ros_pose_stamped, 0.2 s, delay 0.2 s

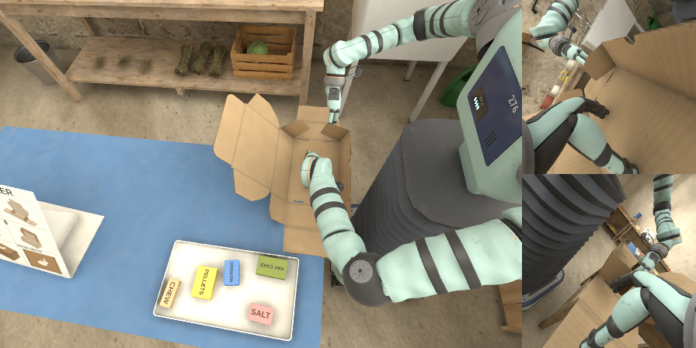R 343 -242 832, 4 5 -100, 0 100 5, 81, tips 12 -11 103, 18 89 104, 4 89 105. L 407 -35 812, 16 -2 -99, 1 100 -1, 81, tips 14 10 102, 18 -87 104, 4 -90 105. Base. Camera 440 425 1616, 13 -47 -87, -99 -14 -7
right_pose: {position: {x: 0.3428, y: -0.2424, z: 0.8324}, orientation: {x: 0.002, y: 0.999, z: 0.026, w: 0.019}}
right_gripper: {position: 0.0806}
right_thumb: {thumb_x: 0.0124, thumb_y: -0.0107, thumb_z: 0.1031}
right_index: {index_x: 0.0176, index_y: 0.0893, index_z: 0.1041}
right_middle: {middle_x: 0.0037, middle_y: 0.0891, middle_z: 0.1052}
left_pose: {position: {x: 0.4074, y: -0.0346, z: 0.8125}, orientation: {x: 0.005, y: 0.997, z: -0.008, w: 0.082}}
left_gripper: {position: 0.0806}
left_thumb: {thumb_x: 0.0137, thumb_y: 0.0099, thumb_z: 0.1024}
left_index: {index_x: 0.0177, index_y: -0.0869, index_z: 0.1039}
left_middle: {middle_x: 0.0038, middle_y: -0.0897, middle_z: 0.1050}
base: {forward: 0.0000, left: 0.0000, turn_left: 0.000}

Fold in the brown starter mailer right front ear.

right_pose: {position: {x: 0.3379, y: -0.1845, z: 0.8306}, orientation: {x: 0.003, y: 0.999, z: 0.026, w: -0.041}}
right_index: {index_x: 0.0174, index_y: 0.0897, index_z: 0.1040}
right_middle: {middle_x: 0.0028, middle_y: 0.0894, middle_z: 0.1050}
left_pose: {position: {x: 0.4067, y: -0.0339, z: 0.8011}, orientation: {x: 0.008, y: 0.997, z: 0.005, w: 0.079}}
left_gripper: {position: 0.0705}
left_thumb: {thumb_x: 0.0151, thumb_y: 0.0060, thumb_z: 0.1031}
left_index: {index_x: 0.0177, index_y: -0.0792, index_z: 0.1062}
left_middle: {middle_x: 0.0057, middle_y: -0.0912, middle_z: 0.1066}
base: {forward: 0.0001, left: -0.0002, turn_left: 0.000}
